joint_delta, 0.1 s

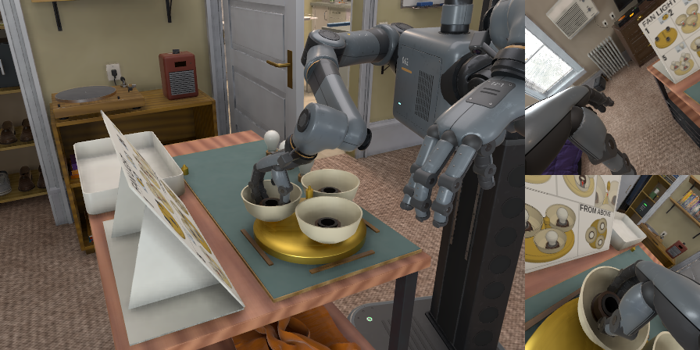R joints 103 -4 -91 68 80 -104 143, 514 183 77, 3 -4 -100, 60 -80 5, 43, tips 17 16 123, 26 76 124, 6 76 125, -13 42 57. L joints -23 67 64 121 74 -101 21, 352 573 276, 0 0 -100, -94 -35 1, 96, tips 17 13 122, 29 -106 123, 6 -107 125, -18 -107 121. Torso joints 577. Camera 630 1012 518, -11 -90 -41, -99 13 -3

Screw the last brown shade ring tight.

R505502498501508502503485t500509499i500495500m500496499r500501500 L501502502499502498501500 T498
